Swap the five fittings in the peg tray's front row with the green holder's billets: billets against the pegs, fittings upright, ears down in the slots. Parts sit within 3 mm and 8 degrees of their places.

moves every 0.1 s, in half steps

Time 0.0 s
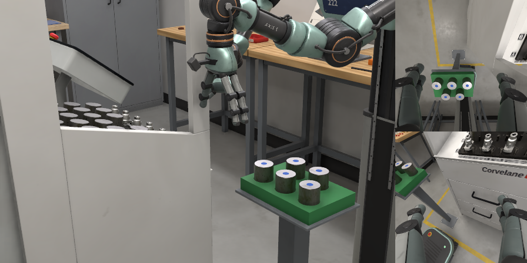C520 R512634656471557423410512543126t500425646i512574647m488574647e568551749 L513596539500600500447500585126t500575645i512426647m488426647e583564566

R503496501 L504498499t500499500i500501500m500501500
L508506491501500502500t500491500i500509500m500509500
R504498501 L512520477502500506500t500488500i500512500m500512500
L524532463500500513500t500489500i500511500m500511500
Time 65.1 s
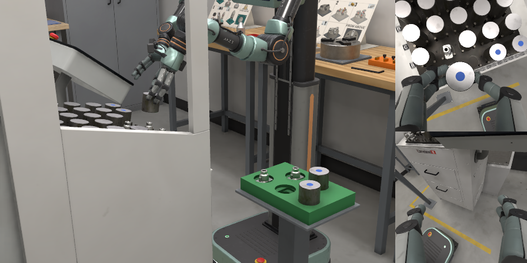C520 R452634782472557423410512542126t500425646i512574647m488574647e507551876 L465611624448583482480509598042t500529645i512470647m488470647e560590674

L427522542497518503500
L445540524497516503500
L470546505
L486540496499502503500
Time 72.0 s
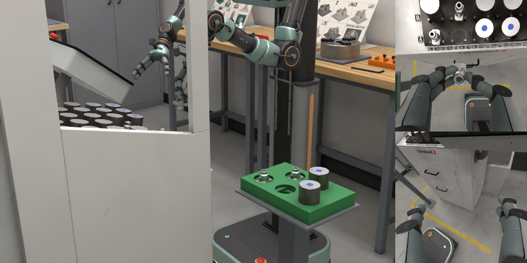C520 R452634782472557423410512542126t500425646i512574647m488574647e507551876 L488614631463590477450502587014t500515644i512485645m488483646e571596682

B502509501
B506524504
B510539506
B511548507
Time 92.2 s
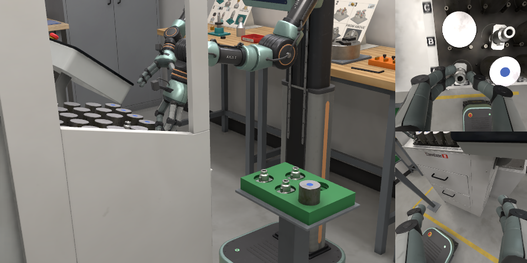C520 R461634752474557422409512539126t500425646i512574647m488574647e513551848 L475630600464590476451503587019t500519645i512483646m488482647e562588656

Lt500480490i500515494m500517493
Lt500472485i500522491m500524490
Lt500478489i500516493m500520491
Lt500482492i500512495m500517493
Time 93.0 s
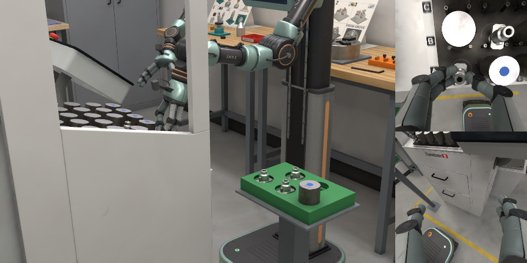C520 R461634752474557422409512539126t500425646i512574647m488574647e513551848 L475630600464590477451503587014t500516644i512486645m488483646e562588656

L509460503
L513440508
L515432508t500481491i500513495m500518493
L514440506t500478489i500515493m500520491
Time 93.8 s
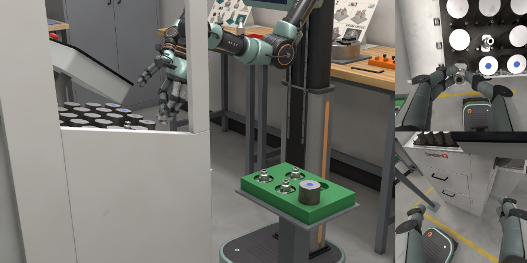C520 R461634752474557422409512539126t500425646i512574647m488574647e513551848 L477615602463590476451503587014t500515644i512486645m488483646e562588657

hold
L521498493
L540498487
L565500479
L584502473
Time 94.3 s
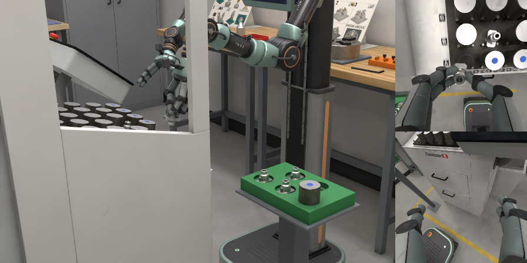C520 R461634752474557422409512539126t500425646i512574647m488574647e513551848 L484615599463590476451503587013t500515644i512486645m488483646e568591655

L599504467
L602506466
L604508463
L602510459
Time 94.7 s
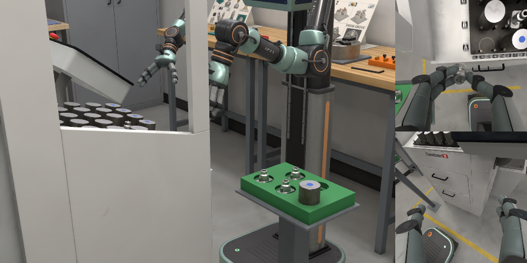C520 R461634752474557422409512539126t500425646i512574647m488574647e513551848 L505617592463590476451503587013t500515644i512486645m488483646e589594646

L603512455
L601512455
L601514453
L600514452500498500500
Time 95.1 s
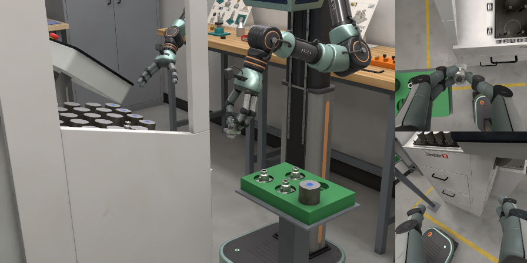C520 R461634752474557422409512539126t500425646i512574647m488574647e513551848 L526620582463590476451503587013t500515644i512486645m488483646e615587633

L598516450505496496500
L596516451508494491500
L595516449508492487500
L593516450508492487500
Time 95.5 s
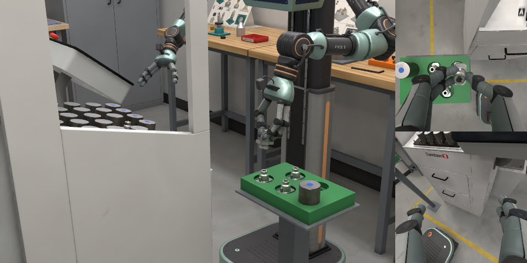C520 R461634752474557422409512539126t500425646i512574647m488574647e513551848 L546624572469593479447502585013t500515644i512486645m488483646e633572623

L595518449508492487500
L593520450508492487500
L593532450508492487500
L580544456508492487500t500475487m500524489
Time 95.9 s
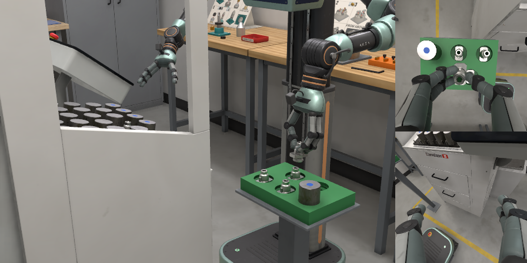C520 R461634752474557422409512539126t500425646i512574647m488574647e513551848 L565630560479596484443501582013t500515644i512486645m488483646e639561618

L561554468508492487500
L538558482507494489500
L517550495504496492500
L506534500503498495500
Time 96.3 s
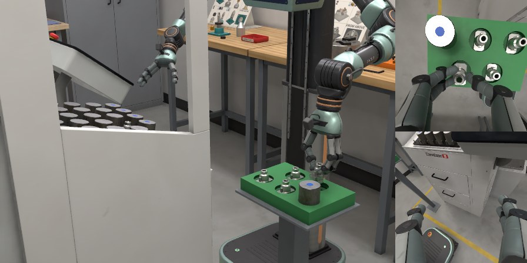C520 R461634752474557422409512539126t500425646i512574647m488574647e513551848 L574642555487598488439501579013t500515644i512486645m488483646e634568620

L503514501
hold
hold
hold
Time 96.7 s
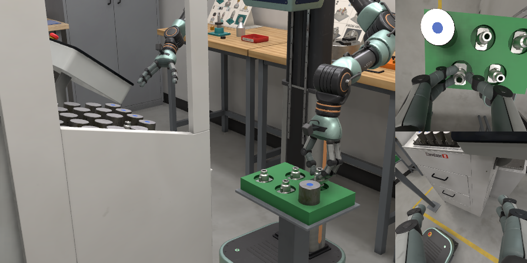C520 R461634752474557422409512539126t500425646i512574647m488574647e513551848 L575644555488599489439501579013t500515644i512486645m488483646e632570621

hold
L499496503
hold
hold
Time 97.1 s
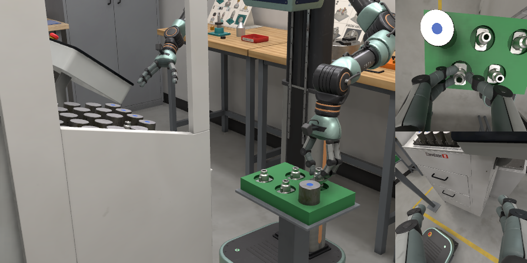C520 R461634752474557422409512539126t500425646i512574647m488574647e513551848 L574644555488599489439502579013t500515644i512486645m488483646e632570621

hold
L503498503498502501500
L503502503497506499500
L503506503497508499500
L501510504
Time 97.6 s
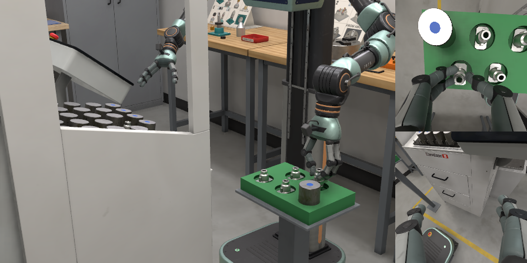C520 R461634752474557422409512539126t500425646i512574647m488574647e513551848 L575645555488599488442503581013t500515644i512486645m488483646e633571621

L501510502
L501508502
L501508502
L503508501
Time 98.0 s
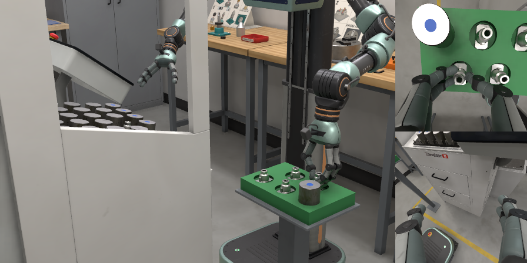C520 R461634752474557422409512539126t500425646i512574647m488574647e513551848 L574647556488599488442503581013t500515644i512486645m488483646e631572622

L503508501
L503508501t500476488i500520490
L501510502
L501508502
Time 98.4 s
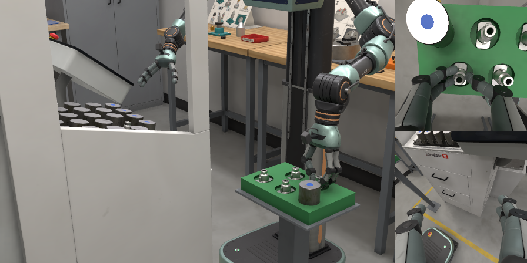C520 R461634752474557422409512539126t500425646i512574647m488574647e513551848 L575650555488599488442503581013t500516644i512487645m488483646e630574623

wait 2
Lt500481491i500515493m500518492
Lt500493498i500505498m500507498
Lt500501500i500499500m500499500
Lt500502500i500498500m500498500
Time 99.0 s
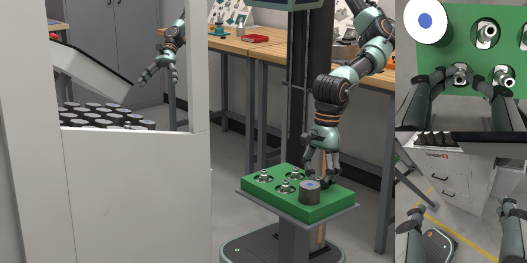C520 R461634752474557422409512539126t500425646i512574647m488574647e513551848 L575650556488599488442503581017t500517644i512485645m488481647e630574623

L503498501t500503500i500497500m500497500
L503494501t500503500
L501484502500498500500i500498500m500498500
L501470502499494503500t500503500i500496500m500496500
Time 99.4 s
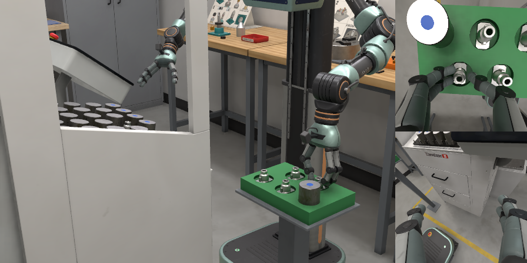C520 R461634752474557422409512539126t500425646i512574647m488574647e513551848 L574649556488599488441503581023t500520644i512482645m488479647e630573623

L503452501494484506500t500512501i500487501m500488500
L502438499490474509500t500516501i500483501m500485500
L498434492490468509500i500486501
L490438480491466511500t500508500
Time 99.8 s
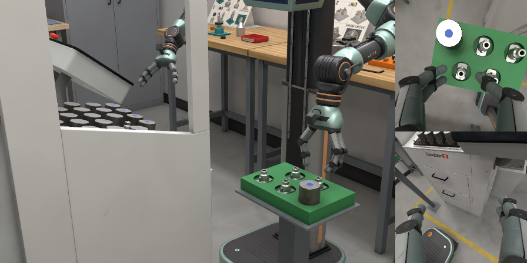C520 R461634752474557422409512539126t500425646i512574647m488574647e513551848 L574636554486597479427504568053t500535645i512466646m488465647e639564620

L479458460489464512500i500496500
L474482443489466512500
L470496438488466510500
L474500443488468510500
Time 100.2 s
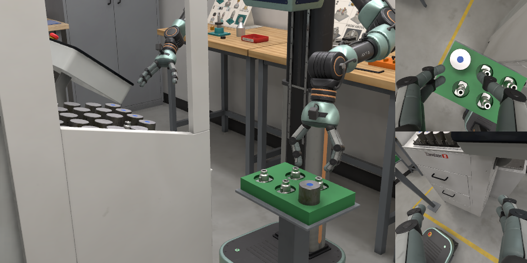C520 R461634752474557422409512539126t500425646i512574647m488574647e513551848 L568633542484593468412502547057t500538645i512463646m488464646e633567619

L480500458490472507500
L487498473494480506500
L494498487495490504500
L499498496
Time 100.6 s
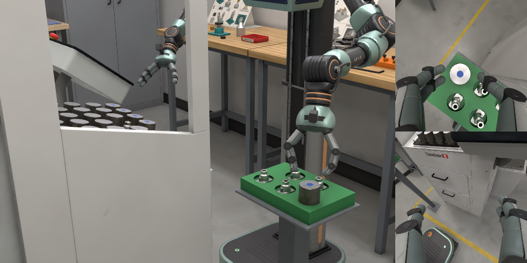C520 R461634752474557422409512539126t500425646i512574647m488574647e513551848 L565633537485591462407500536057t500538645i512463646m488464646e626571619

hold
hold
L503514501
L503530501
L501542502
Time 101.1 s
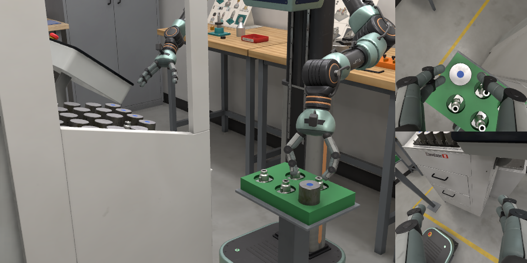C520 R461634752474557422409512539126t500425646i512574647m488574647e513551848 L566636537485591462407500536057t500538645i512463646m488464646e624573620

L501546502t500496500i500504500m500504500
L501538502t500488500i500512500m500511500
L501522502t500492499i500506499m500506499
L503508501t500498500i500502500m500502500
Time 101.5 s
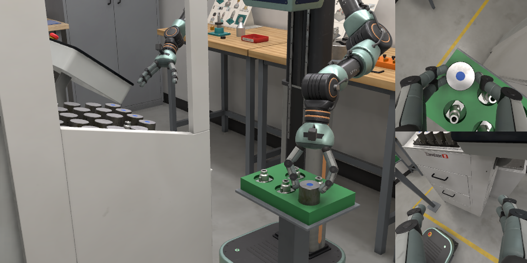C520 R461634752474557422409512539126t500425646i512574647m488574647e513551848 L565644537485591462407500536045t500531645i512469646m488469647e621576622

Lt500491498i500507499m500508499
Lt500479494i500517496m500517496
Lt500468487i500525492m500525492
hold
L501498502t500468487i500525492m500525492
Lt500469488
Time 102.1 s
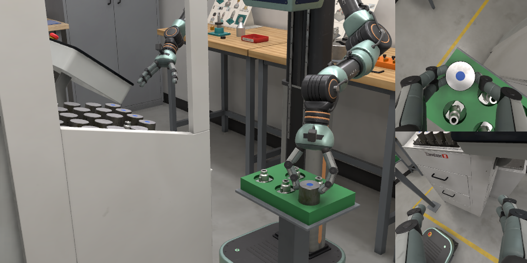C520 R461634752474557422409512539126t500425646i512574647m488574647e513551848 L565644537485591462407500536042t500529645i512470646m488470646e621576622

L503494501
L503486501
L501472502
L500448500
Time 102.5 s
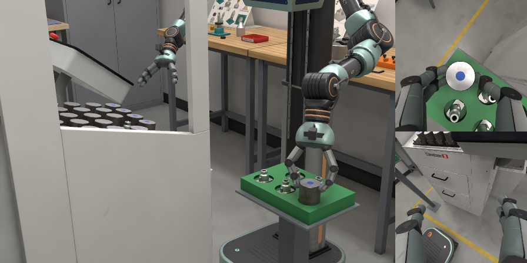C520 R461634752474557422409512539126t500425646i512574647m488574647e513551848 L565642537485592462407500536042t500530645i512470646m488470646e622576621

L501430502
L501428504
L502444506
L501466502
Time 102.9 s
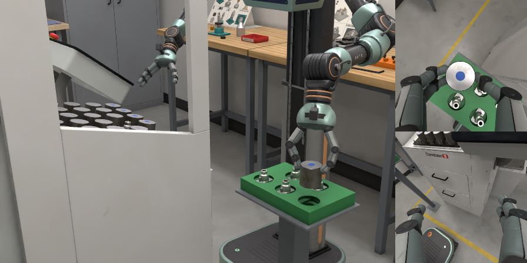C520 R461634752474557422409512539126t500425646i512574647m488574647e513551848 L566631537485591462407500536042t500530645i512470646m488470646e627571619

hold
hold
L501492504
L500490506
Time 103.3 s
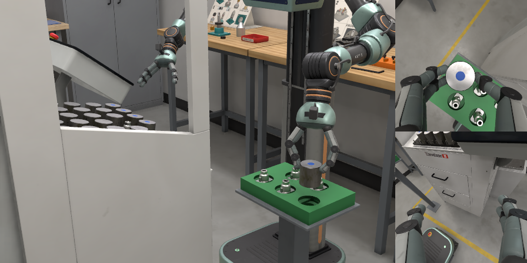C520 R461634752474557422409512539126t500425646i512574647m488574647e513551848 L565631537485591462407500536042t500530645i512470646m488470646e627570618

L491486518498510501500
L476482531496522501500
L457478549494528502500
L442476562494528502500
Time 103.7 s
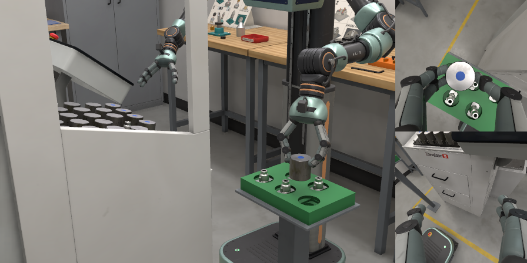C520 R461634752474557422409512539126t500425646i512574647m488574647e513551848 L559628543479590462413500550042t500530645i512470646m488470646e629570619

L431472574494528502500
L426468578495528504500
L425468580495528504500
L425470580494528502500
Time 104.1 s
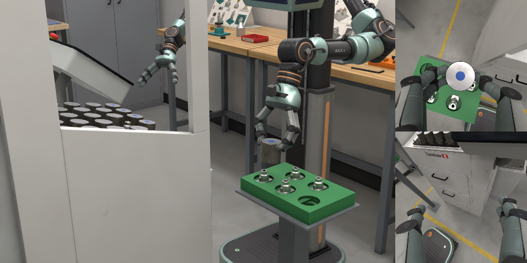C520 R461634752474557422409512539126t500425646i512574647m488574647e513551848 L543623559470588464425501566042t500530645i512470646m488470646e628575623

L423470581494528502500
L424468579494528502500
L422468579495528504500
L424470577495528504500
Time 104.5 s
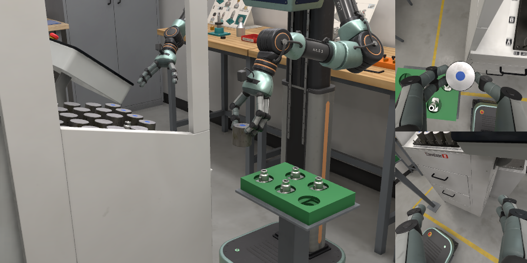C520 R461634752474557422409512539126t500425646i512574647m488574647e513551848 L527618576462587468440503580042t500530645i512470646m488470646e619585630

L419470574495528504500
L417472570494528502500
L414474565494528502500
L409474558495528504500
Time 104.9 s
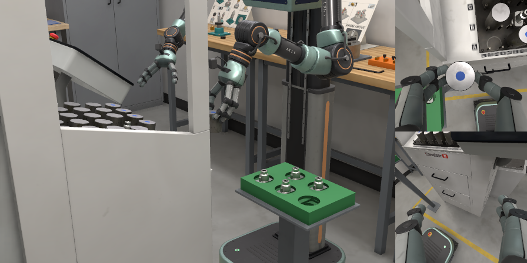C520 R461634752474557422409512539126t500425646i512574647m488574647e513551848 L508614590455585473458506590042t500530645i512470646m488470646e601593641

L405476551495528504500
L403478543494528502500
L400486534494526502500
L400494528495528504500
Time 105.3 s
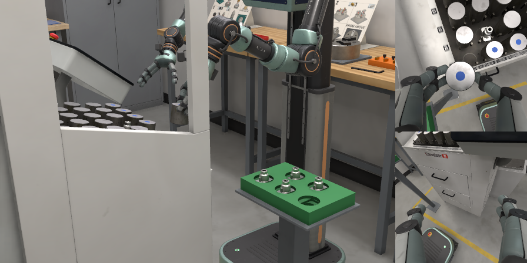C520 R461634752474557422409512539126t500425646i512574647m488574647e513551848 L486612598449583479476509597042t500530645i512470646m488470646e580594651

L419516515497526503500
L442536504497522503500
L467544496497512503500
L485542492
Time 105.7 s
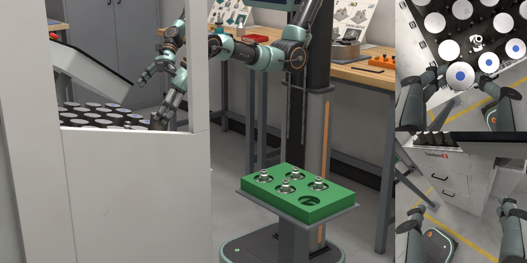C520 R461635752474557422409512539126t500425646i512574647m488574647e513551848 L474620599446582485489511599042t500530645i512470646m488470646e570591652

L496538493
L501532496
L508522499
L514516504500500500500
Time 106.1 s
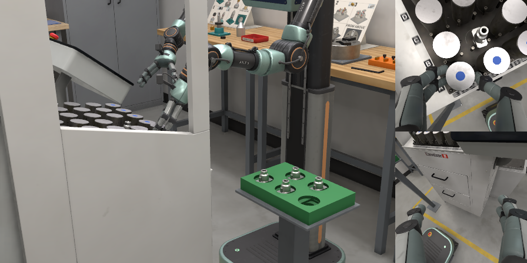C520 R461634752474557422409512539126t500425646i512574647m488574647e513551848 L474627598445582485489511599042t500530645i512470646m488470646e570591652

L513510507
L509504510
hold
hold
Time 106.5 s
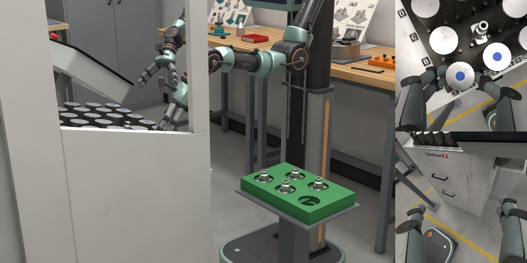C520 R461634752474557422409512539126t500425646i512574647m488574647e513551848 L474629599445582484489512599042t500529645i512470646m488470646e571592653

L504500505t500476492i500520495m500520495
L503498503t500492498i500507499m500507499
Lt500501500i500499500m500499500
Lt500502500i500498500m500498500
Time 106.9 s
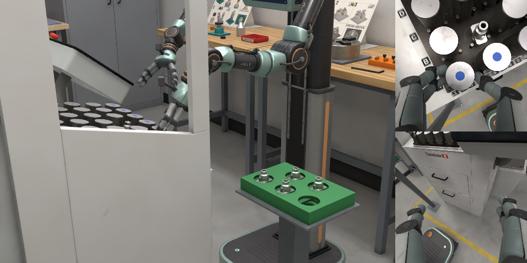C520 R461634752474557422409512539126t500425646i512574647m488574647e513551848 L474629599445582484489512599046t500531645i512468646m488468647e571592653

L503498503t500503500i500497500m500497500
L503496503t500503500m500498500
L505484503i500498500m500498500
L506468505500498500500t500496501i500504500m500501500
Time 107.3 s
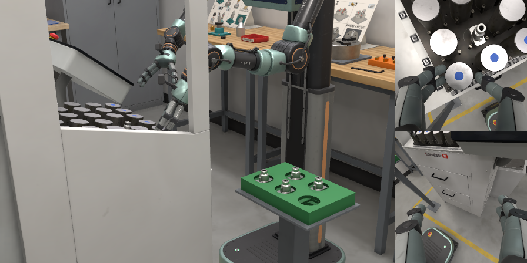C520 R461634752474557422409512539126t500425646i512574647m488574647e513551848 L474626600445582484489511599051t500534645i512465646m488465647e571591653

L499450509503488497500t500493501i500511500m500501500
L483440514508476493500t500498500i500503500m500503500
L454448519510470491500t500487497i500510498m500514498
L430470524510470491500t500476491i500517495m500523495
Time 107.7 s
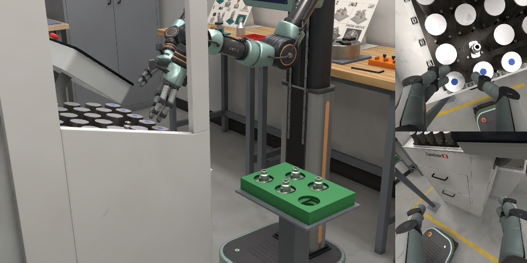C520 R461634752474557422409512539126t500425646i512574647m488574647e513551848 L468616603452586480473507596031t500523644i512475646m488473646e563588655

L418482526510470491500t500498500i500504500m500504500
L427490521510472491500t500503502i500500501m500499501
L444492516506476494500t500511505i500494503m500495503
L464494511505482494500
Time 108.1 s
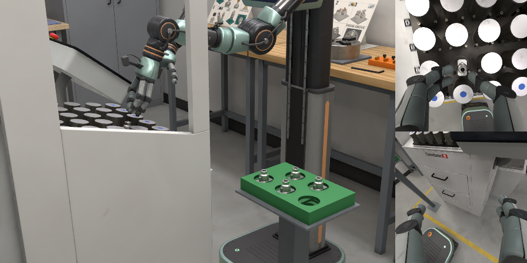C520 R461634752474557422409512539126t500425646i512574647m488574647e513551848 L453615607462590477455504589028t500522645i512478646m488477646e547576657

L485496507
hold
hold
hold
hold
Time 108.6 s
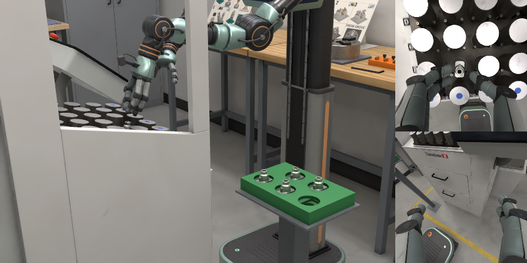C520 R461634752474557422409512539126t500425646i512574647m488574647e513551848 L452615608463590477454504589031t500524646i512477647m488476647e544573657

hold
hold
L505500496
hold
L504498499
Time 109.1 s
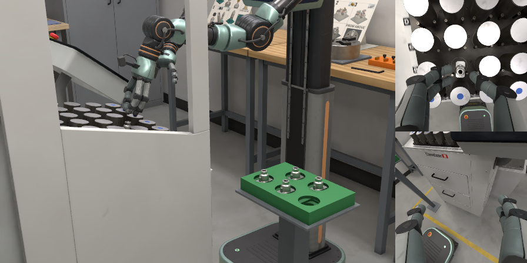C520 R461634752474557422409512539126t500425646i512574647m488574647e513551848 L452615607463590477454504589031t500524646i512477647m488476647e544573657

hold
hold
L499512498500498500500
L497530497
L496546493
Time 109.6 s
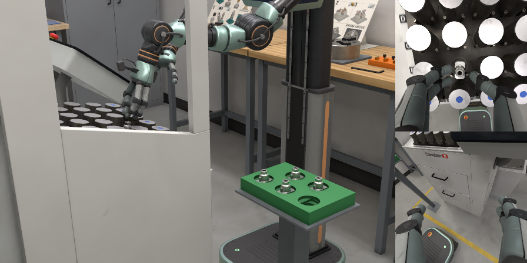C520 R461634752474557422409512539126t500425646i512574647m488574647e513551848 L451619607463590477453504588031t500524646i512477647m488477647e544572657

L495550491t500495500i500505500m500505500
L496538495t500491500i500508500m500509500
L499522498t500491497i500507498m500507498
Lt500497500i500503500m500504500
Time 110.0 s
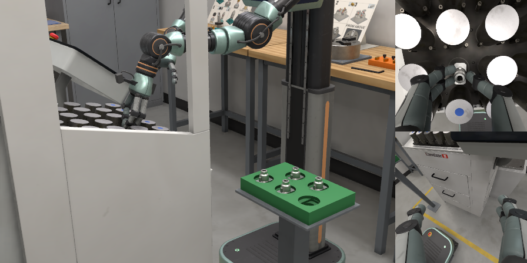C520 R461634752474557422409512539126t500425646i512574647m488574647e513551848 L450627606463590477453504588018t500518645i512483646m488482647e543571655

L504500499i500502500m500501500
Lt500488496i500508498m500510497
Lt500476489i500517493m500519492
Lt500470483i500522490m500524489
